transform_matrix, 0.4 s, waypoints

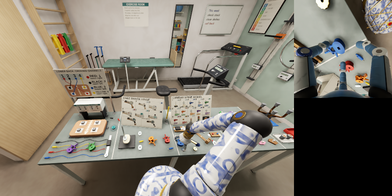R 395 -207 58, 13 -1 -99, -27 96 -5, 76, tips 0 -46 147, 40 23 147, -40 23 147. Base. Camera 26 138 852, 78 -11 -61, -15 -99 0
matrix: -0.955 -0.269 0.127 0.395 -0.273 0.962 -0.015 -0.207 -0.118 -0.049 -0.992 0.058; gripper: 0.076; thumb: 0.000 -0.046 0.147; index: 0.040 0.023 0.147; middle: -0.040 0.023 0.147
base: 0.000 0.000 0.000

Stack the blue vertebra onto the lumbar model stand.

matrix: -0.956 -0.263 0.127 0.395 -0.267 0.964 -0.014 -0.208 -0.118 -0.047 -0.992 0.022
